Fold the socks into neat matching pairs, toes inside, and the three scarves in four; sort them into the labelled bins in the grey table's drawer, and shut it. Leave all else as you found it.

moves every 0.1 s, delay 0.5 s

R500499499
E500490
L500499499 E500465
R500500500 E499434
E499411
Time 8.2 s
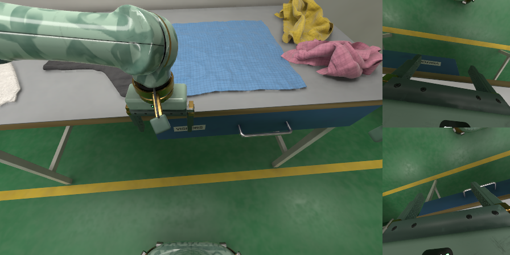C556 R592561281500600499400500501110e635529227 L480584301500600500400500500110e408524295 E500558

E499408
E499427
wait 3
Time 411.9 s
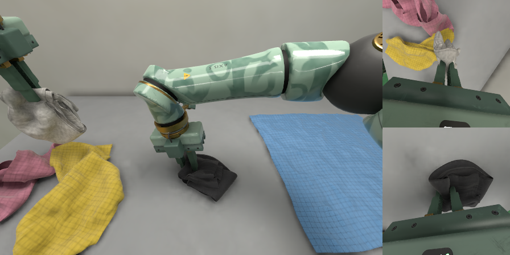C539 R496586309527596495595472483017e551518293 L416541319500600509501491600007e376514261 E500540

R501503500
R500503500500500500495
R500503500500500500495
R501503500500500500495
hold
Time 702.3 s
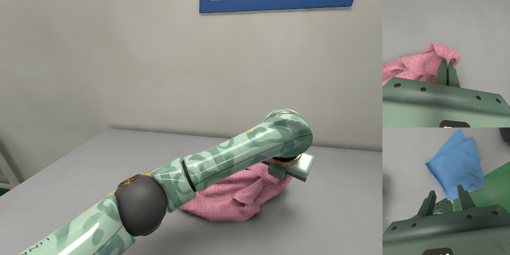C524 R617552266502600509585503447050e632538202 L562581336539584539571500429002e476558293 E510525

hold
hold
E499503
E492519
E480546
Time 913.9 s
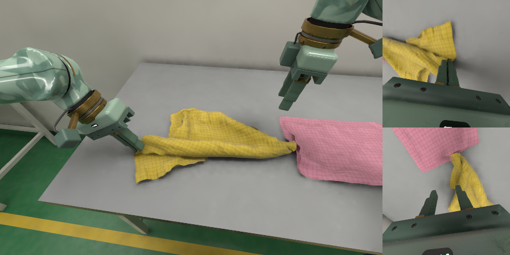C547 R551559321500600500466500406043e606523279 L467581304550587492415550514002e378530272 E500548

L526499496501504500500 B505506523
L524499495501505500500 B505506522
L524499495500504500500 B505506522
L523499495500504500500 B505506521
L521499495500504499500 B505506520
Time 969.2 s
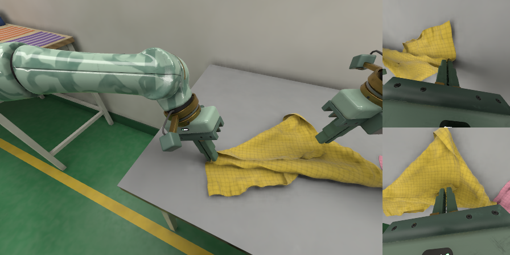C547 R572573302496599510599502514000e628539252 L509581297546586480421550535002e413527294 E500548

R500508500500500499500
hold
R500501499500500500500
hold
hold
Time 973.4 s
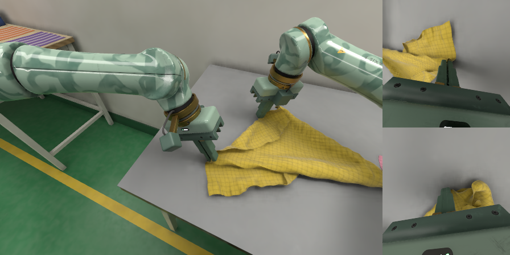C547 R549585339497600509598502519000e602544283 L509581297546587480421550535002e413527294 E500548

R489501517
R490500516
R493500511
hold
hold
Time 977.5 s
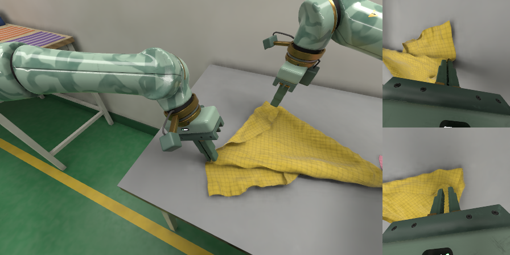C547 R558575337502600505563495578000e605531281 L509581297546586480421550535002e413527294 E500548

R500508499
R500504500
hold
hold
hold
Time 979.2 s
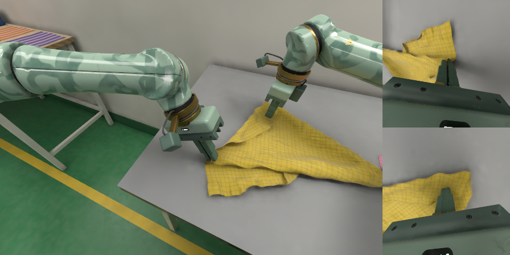C547 R558585337502600503563496578000e606536281 L509581297546586480421550535002e413527294 E500548

R494503506
R493503506
R493503506
R493503507
R493503507
R493503507
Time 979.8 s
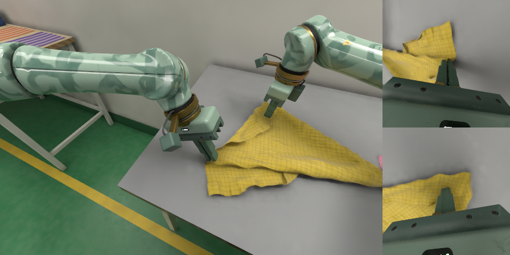C547 R557586338502600503563496578000e604536283 L509582297546586480421550535002e413528294 E500548

R492503507500500501500
R492503507
R493503507
R493503507
R493503507
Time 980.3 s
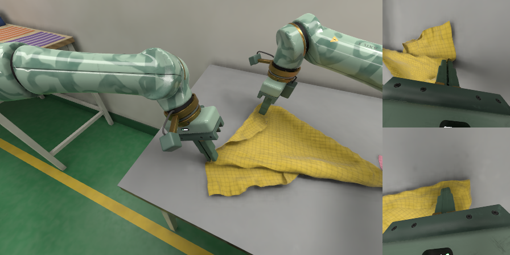C547 R553585342502600503563496578000e600536285 L509581297546586480421550535002e413527294 E500548

R493503507
R493503507
R493503507
R493503507
R493503507
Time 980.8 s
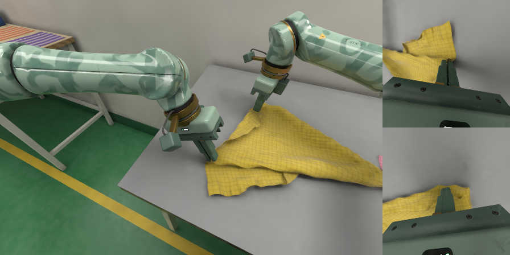C547 R549585345502600503563497578000e595536288 L509581297546587480421550535002e413527294 E500548

R493503507
R493503507
R494503505
hold
R499502501
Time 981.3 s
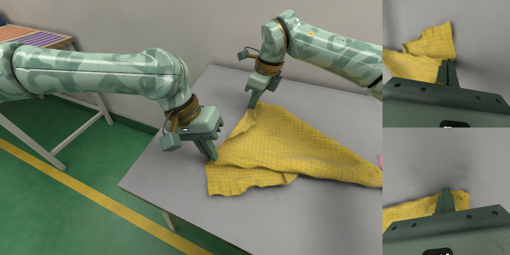C547 R546585349502600503563497578000e590535291 L509581297546587480421550535002e413527294 E500548

hold
hold
R499502500
hold
hold
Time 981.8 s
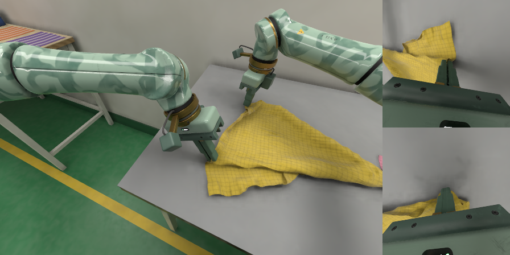C547 R544585351502600503563497578000e587535292 L509581297546586480421550535002e413527294 E500548

hold
hold
hold
R499502500
R497503504
R495503508
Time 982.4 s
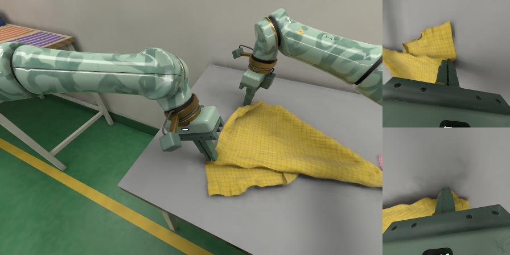C547 R544585351502600503563497578000e587535292 L509581297546586480421550535002e413527294 E500548

R495503509
R495503509
R495503509
R494503510
R494503510
R494503510
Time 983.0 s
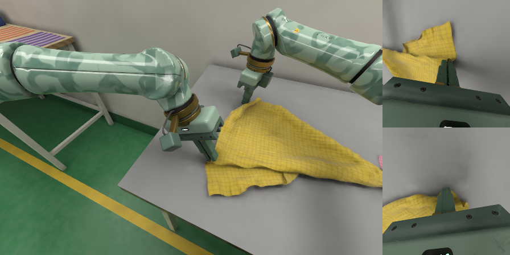C547 R542585354502600503563497578000e584535293 L509581297546586480421550535002e413527294 E500548

R494503510
R494503510
R494503510
R494503510
R494503510
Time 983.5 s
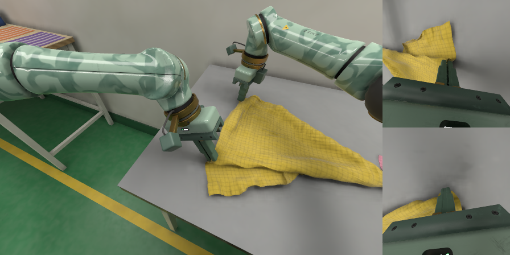C547 R539585359502600503563497578000e577535296 L509581297546587480421550535002e413527294 E500548

R495503510
R495503511
R495503511
hold
hold
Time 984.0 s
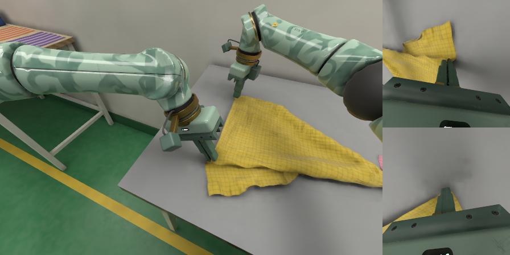C547 R537585364502600502563497578000e568534297 L509581297546587480421550535002e413527294 E500548

hold
hold
R500492501501500500510
R500484501501500500516
R499479501
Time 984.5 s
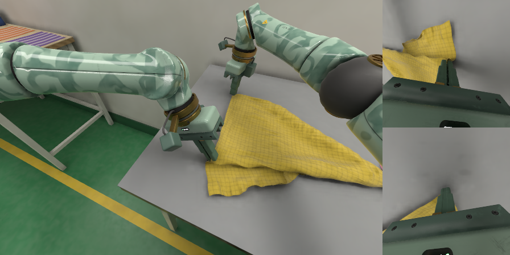C547 R535585367502600502563497578000e560534298 L509581297546587481421550535002e413527294 E500548

R499477500500500500505
R499481498500502500500
R501485497500505500500
R503488493499508501500
R504488488499510501506
R506488481500511500500
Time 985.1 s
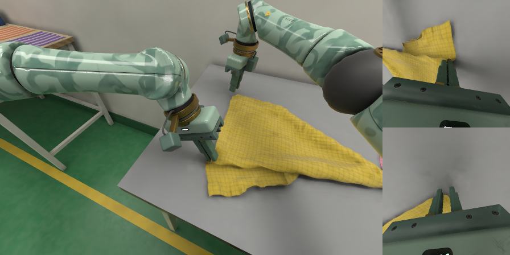C547 R535578368502600503563496578021e558529298 L509581297546586480421550535002e413527294 E500548

R508489474500512500500
R510490468499513501500
R512490464498513501506
R513491459498514500500
R514492456499514500503
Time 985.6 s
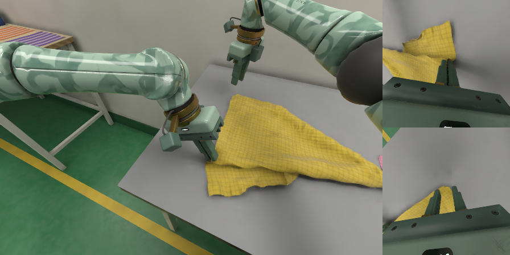C547 R536571364501600503573497568027e568525296 L509581297546586480421550535002e413527294 E500548

R514493454499514501500e538507482
R514494454498514501503
R513496456498514500500
R511498458498515500500
R510498462498515500500
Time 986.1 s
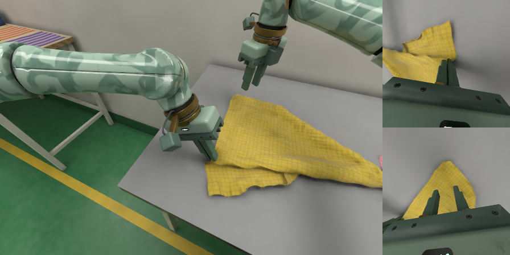C547 R542566345502600502588498548036e592525289 L509581297546586480421550535002e413527294 E500548

R508499466498515500500
R507500468499516500500
R507500469499517500500
R506500470499516500500
R505500472499516500503
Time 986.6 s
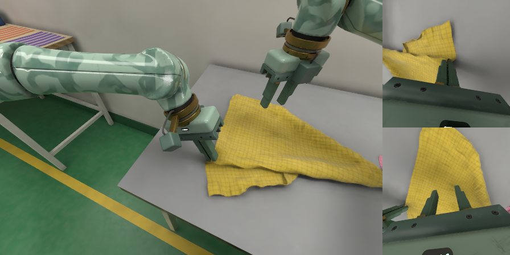C547 R549564321501600502598499522039e608528279 L509581297546586480421550535002e413527294 E500548

R505501473498515500500
R505501474499515500500
R505501475499514500500
R504501476499513500500
R503502478499513500500
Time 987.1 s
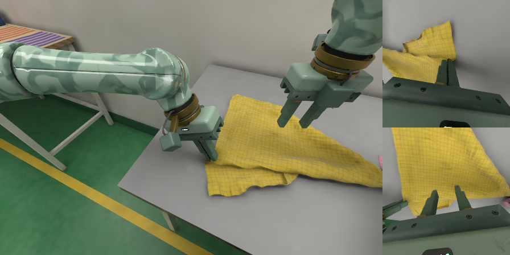C547 R553564304501600501600500491039e615532271 L509581297546586480421550535002e413527294 E500548

R503502480499512500500
R503502481499511499500e504508495
R502502483500510499503
R501502485500509500500
R502502487499508500500
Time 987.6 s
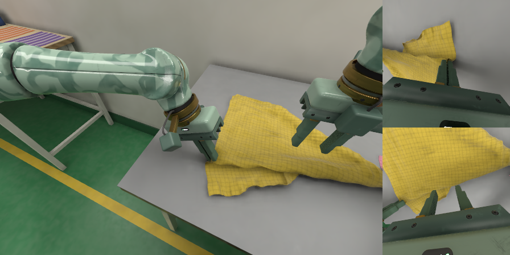C547 R556565291500600501593500464042e620535266 L509581297546586480421550535002e413527294 E500548

R501501492
R500500497500501500500
hold
hold
hold
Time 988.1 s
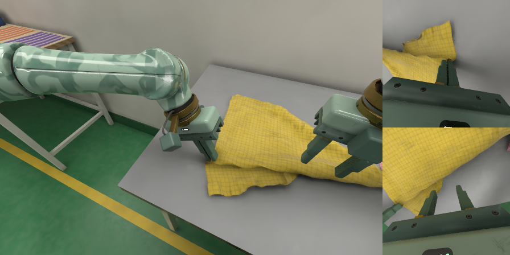C547 R557566282501600501584500446045e622538263 L509582297546586480421550535002e413528294 E500548

hold
L500499499500500500512
hold
hold
hold
L500500500500500500506
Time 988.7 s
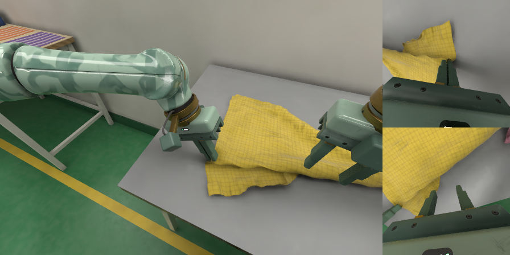C547 R557567281501600500583499444045e622538262 L509582297546586480421550535002e413528294 E500548

hold
hold
hold
hold
hold
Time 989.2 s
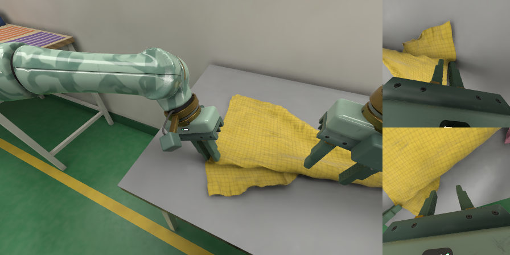C547 R557567281501600500583499444045e622538263 L509582297546586480421550535020e413528294 E500548

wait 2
R496499502500502500500 L496491501
R492499505500505501497 L492483502500500500506
R489499506500506501500 L489481504501501500500
R488499506500507500500 L488483505502502501500
R488499506500507500500 L486487506503505502500
R487499505500507500500 L484491506505507504504
R487500505500507500500 L483492507507509505500
R487500505500508500500e491496511 L482493508508510505500
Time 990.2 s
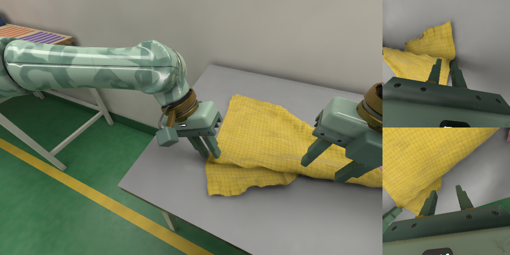C547 R555567282500600500580500441042e620539266 L507577298546586480421550536026e411525293 E500548

R486500505500508500500 L482493508508510504500
R486499504500508500500 L481494508507510504505
R486499504500508501500 L481495509507510505500
R487500503500508501500e490499509 L481495509508510505500
R488500502500508500500e491497508 L481495509508510505500
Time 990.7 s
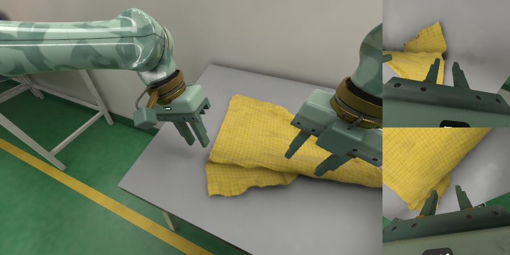C547 R548567285500600500571500430042e614538274 L498571302539591483424542550030e408520291 E500548

R488499501500507500500e491497508 L481496509508510505504
R489500501500507500500 L482497509507509505500
R491500500500507500500 L484498509507509504500
R492500499500506500500 L485499508506508504500
R493500499500506500500 L486499507506507504503
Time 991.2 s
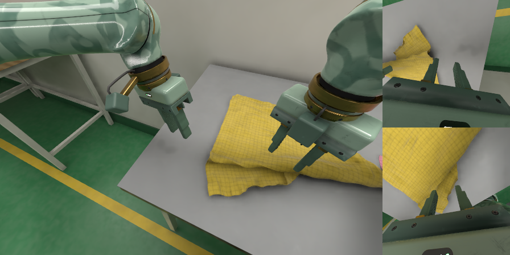C547 R540567288500600500559500420042e607538279 L488568307528595490433527569035e404517288 E500548

R494500499500505500500 L487499507505506503500
R495500498500504500500 L490499505504505503500
R497500498 L494499503
hold
R500499499 L500500499500500500500
